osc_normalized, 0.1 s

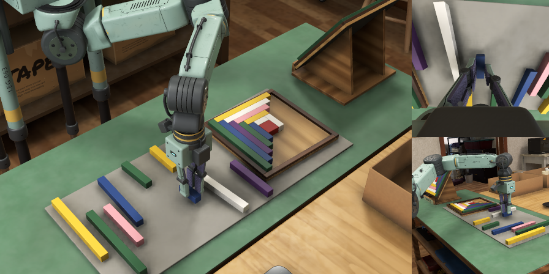R 722 -17 849, 0 0 -100, 3 -100 0, 17. Base. Camera 1419 -580 1769, -57 50 -66, 66 75 0

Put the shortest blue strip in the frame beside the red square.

[0.000, 0.034, 0.042, 0.009, -0.001, 0.048, 0.81, 0.000, 0.000, 0.000]
